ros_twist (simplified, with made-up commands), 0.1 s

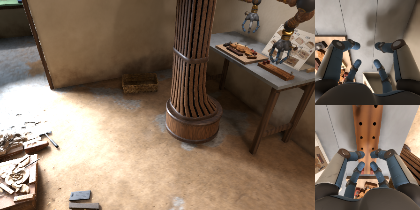R 451 -422 93, 0 1 -100, -72 69 1, 32, tips 0 -26 179, 26 0 179, 0 26 179, -26 0 179. L 687 192 142, 0 0 -100, 70 71 0, 67, tips 0 43 179, 43 0 179, 0 -44 179, -44 0 179. Base. Camera -1059 -1568 808, 31 75 -58, 93 -37 1

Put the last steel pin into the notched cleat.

right_twist: {linear: {x: 0.042, y: -0.236, z: -0.008}, angular: {x: 0.00, y: 0.00, z: 0.00}}
right_gripper: {position: 0.032}
right_thumb: {thumb_x: 0.000, thumb_y: 0.000, thumb_z: 0.000}
right_index: {index_x: 0.000, index_y: 0.000, index_z: 0.000}
right_middle: {middle_x: 0.000, middle_y: 0.000, middle_z: 0.000}
right_ring: {ring_x: 0.000, ring_y: 0.000, ring_z: 0.000}
left_twist: {linear: {x: 0.000, y: 0.000, z: 0.000}, angular: {x: 0.00, y: 0.00, z: 0.00}}
left_gripper: {position: 0.067}
left_thumb: {thumb_x: 0.000, thumb_y: 0.000, thumb_z: 0.000}
left_index: {index_x: 0.000, index_y: 0.000, index_z: 0.000}
left_middle: {middle_x: 0.000, middle_y: 0.000, middle_z: 0.000}
left_ring: {ring_x: 0.000, ring_y: 0.000, ring_z: 0.000}
cmd_vel: {linear: {x: 0.000, y: 0.000}, angular: {z: 0.00}}
